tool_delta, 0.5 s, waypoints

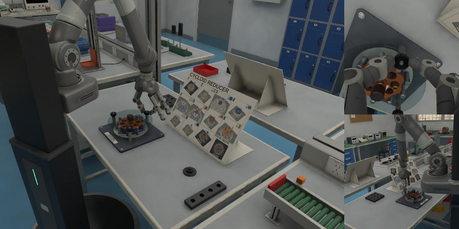R -113 625 1170, -1 100 1, 92 1 -39, 22, tips 0 -24 175, 30 102 173, 0 21 177, -30 100 175. Base. Camera 722, 1 48 87, 100 -2 0

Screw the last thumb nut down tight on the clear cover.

R498501500499500539482t500526488i500495502m500461480r500499500 B500500500
